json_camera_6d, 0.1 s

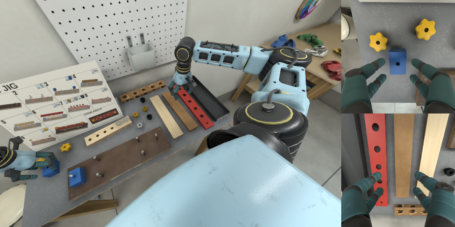R 52 -107 623, 0 57 82, -86 42 -29, 63, tips 19 -40 131, 19 40 131, -19 40 131, -19 -39 131. L -502 215 479, 0 56 83, 88 -38 27, 50, tips 19 33 131, 19 -33 131, -19 -33 131, -19 33 131. Base. Camera 573, 0 -57 -82
{"right": {"position": [0.052, -0.107, 0.623], "rotation": [0.512, 0.710, -0.484, -0.859, 0.421, -0.293], "gripper": 0.063, "thumb": [0.019, -0.040, 0.131], "index": [0.019, 0.040, 0.131], "middle": [-0.019, 0.040, 0.131], "ring": [-0.019, -0.039, 0.131]}, "left": {"position": [-0.502, 0.215, 0.479], "rotation": [-0.469, -0.730, 0.497, 0.883, -0.385, 0.268], "gripper": 0.050, "thumb": [0.019, 0.033, 0.131], "index": [0.019, -0.033, 0.131], "middle": [-0.019, -0.033, 0.131], "ring": [-0.019, 0.033, 0.131]}, "base": [0.000, 0.000, 0.000]}

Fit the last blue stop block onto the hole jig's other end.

{"right": {"position": [0.052, -0.107, 0.623], "rotation": [0.512, 0.710, -0.484, -0.859, 0.420, -0.293], "gripper": 0.063, "thumb": [0.019, -0.040, 0.131], "index": [0.019, 0.040, 0.131], "middle": [-0.019, 0.040, 0.131], "ring": [-0.019, -0.040, 0.131]}, "left": {"position": [-0.504, 0.216, 0.482], "rotation": [-0.473, -0.728, 0.496, 0.881, -0.388, 0.271], "gripper": 0.049, "thumb": [0.019, 0.033, 0.131], "index": [0.019, -0.031, 0.131], "middle": [-0.019, -0.031, 0.131], "ring": [-0.019, 0.032, 0.131]}, "base": [0.000, 0.000, 0.000]}
